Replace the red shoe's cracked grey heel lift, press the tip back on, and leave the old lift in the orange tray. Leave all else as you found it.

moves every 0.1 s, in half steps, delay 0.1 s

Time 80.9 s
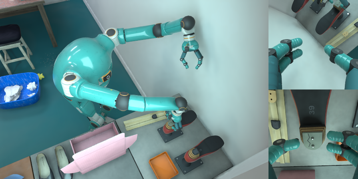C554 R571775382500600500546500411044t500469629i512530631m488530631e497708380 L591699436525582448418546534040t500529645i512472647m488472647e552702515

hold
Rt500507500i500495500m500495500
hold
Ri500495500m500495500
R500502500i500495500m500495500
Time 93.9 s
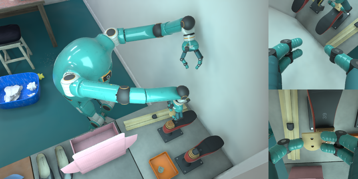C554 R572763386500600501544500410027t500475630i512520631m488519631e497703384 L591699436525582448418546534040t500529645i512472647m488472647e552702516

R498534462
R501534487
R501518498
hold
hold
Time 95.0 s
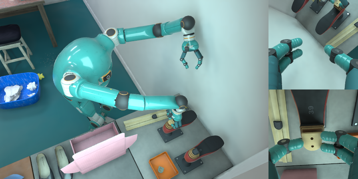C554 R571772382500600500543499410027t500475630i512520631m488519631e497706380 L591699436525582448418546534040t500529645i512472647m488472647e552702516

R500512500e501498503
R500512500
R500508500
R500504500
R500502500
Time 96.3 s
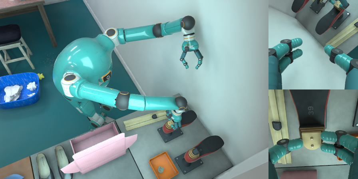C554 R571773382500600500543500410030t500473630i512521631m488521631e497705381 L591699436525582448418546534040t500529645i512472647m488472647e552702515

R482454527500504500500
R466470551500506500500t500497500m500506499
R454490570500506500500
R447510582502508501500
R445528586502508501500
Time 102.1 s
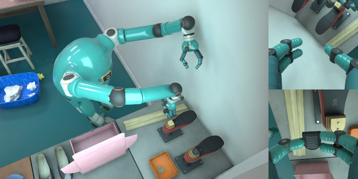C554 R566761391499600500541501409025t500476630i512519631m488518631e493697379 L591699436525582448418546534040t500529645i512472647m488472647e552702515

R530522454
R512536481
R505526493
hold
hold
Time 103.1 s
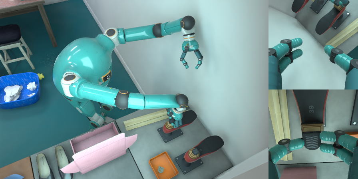C554 R571770382500600500543500410025t500476630i512519631m488518631e497706380 L591699436525582448418546534040t500529645i512472647m488472647e552702515

R500510500
R500510500
R500512500
R500512500
hold
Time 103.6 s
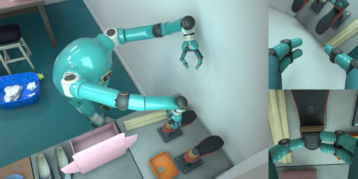C554 R571773382500600500543500410025t500476630i512519631m488519631e497707380 L591699436525582448418546534040t500529645i512472647m488472647e552702515

hold
R502504501501500503500
R502500501
R502496501
R499494502
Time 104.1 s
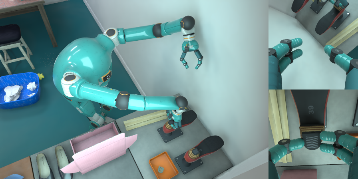C554 R571773382500600500543501410025t500476630i512519631m488518631e497707381 L591699436525582448418546534040t500529645i512472647m488472647e552702515

hold
hold
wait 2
R500502500
R500504500t500508496i500494497m500493497 L500500500
R500502500t500503499i500498499m500498499
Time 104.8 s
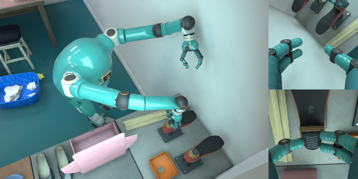C554 R571773382500600500543500410025t500476630i512519631m488518631e497707381 L591699436525582448418546534040t500529645i512472647m488472647e552702515

R500498500t500499500i500501500m500501500
Rt500498500i500502500m500502500
R500492500t500496500i500504500m500504500
R500468500t500493500i500508500m500508500
R497446501499500497500t500490502i500513501m500513501
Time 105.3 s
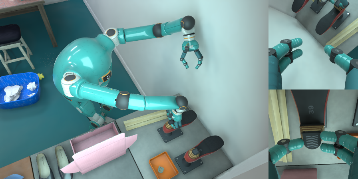C554 R571771382499600500543501410030t500474630i512521631m488521631e497706381 L591699436525582448418546534040t500529645i512472647m488472647e552702515

R487444501496500490500t500493501e467440469
R475454503495502481500e447428446 Le500500500
R468458504496502477500e436428441
R463468506496500472500e429438441
R458474509493500469500
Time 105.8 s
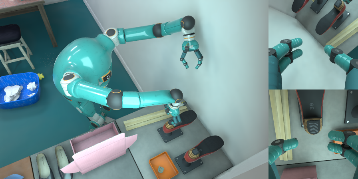C554 R566758383515599496542490410049t500466631i512533632m488533632e483688368 L591699436525582448418546534040t500529645i512472647m488472647e552702515

R455474510492500467500
R452476511493500465500
R452476511493498465500
R455478510494498467500
R462482508496500472500
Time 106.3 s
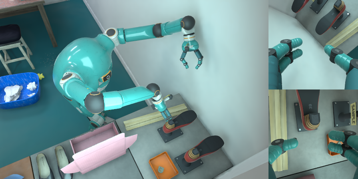C554 R555750385547588490536471411050t500466631i512533632m488533632e462677357 L591699436525582448418546534040t500529645i512472647m488472647e552702515

R473486508496500479500
R485494505
R496498500499500497500
hold
R500500500
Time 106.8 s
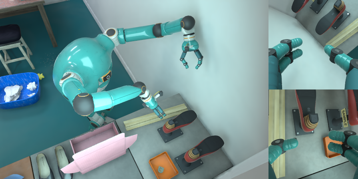C554 R550748387558581488532464412050t500466631i512533632m488533632e457675355 L591699436525582448418546534040t500529645i512472647m488472647e552702515

hold
hold
hold
hold
hold
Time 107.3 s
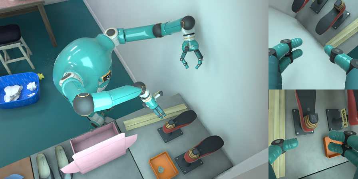C554 R550747387557581488532465412050t500466631i512533632m488533632e457675355 L591699436525582448418546534040t500529645i512472647m488472647e552702515

hold
hold
hold
hold
hold
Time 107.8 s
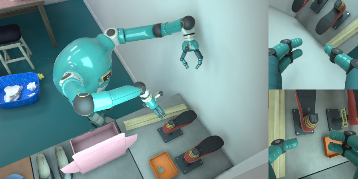C554 R550748387557581488532465412050t500466631i512533632m488533632e457675355 L591699436525582448418546534040t500529645i512472647m488472647e552702515

done
